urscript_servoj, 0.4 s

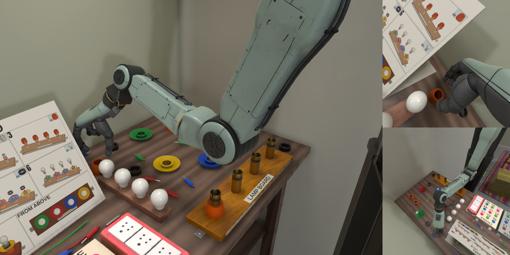R joints 25 15 88 21 -73 -35, 634 -162 930, -1 0 -100, 99 16 -1, 58, tips 19 18 149, 31 94 150, 8 95 150, -13 48 80. Torso joints 787. Base. Camera 104 496 1447, 28 -83 -48, -95 -33 1
servoj([0.4319, 0.2606, 1.5433, 0.3606, -1.2732, -0.6051])
rq_move(127)
set_thumb([0.019, 0.018, 0.149])
set_index([0.031, 0.094, 0.150])
set_middle([0.008, 0.095, 0.150])
set_ring([-0.013, 0.048, 0.080])
set_torso([0.787])
set_base([0.000, 0.000, 0.0000])

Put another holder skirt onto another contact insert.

servoj([0.4326, 0.2488, 1.5134, 0.3637, -1.2236, -0.6184])
set_index([0.030, 0.094, 0.150])
set_ring([-0.013, 0.048, 0.079])
set_base([0.000, 0.000, 0.0001])
